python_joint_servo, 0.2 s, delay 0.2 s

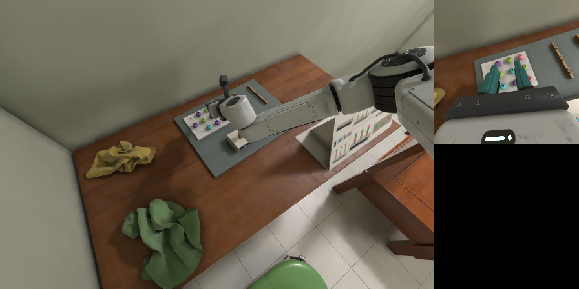R joints 56 75 -132 100 -4 -49 -73, 927 -68 146, 78 -5 -63, -6 -100 0, 35. Torso joints 563. Base. Head -30 60. Camera 500 162 667, 43 -25 -87, -50 -87 0
arm.servo_j([0.971, 1.317, -2.298, 1.746, -0.063, -0.848, -1.267])
arm.gripper.move(0.035)
torso.move(0.563)
base.move(0.000, 0.000, 0.000)
head.move(-0.525, 1.047)

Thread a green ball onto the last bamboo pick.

arm.servo_j([0.815, 1.152, -2.266, 1.454, -0.102, -0.802, -1.221])
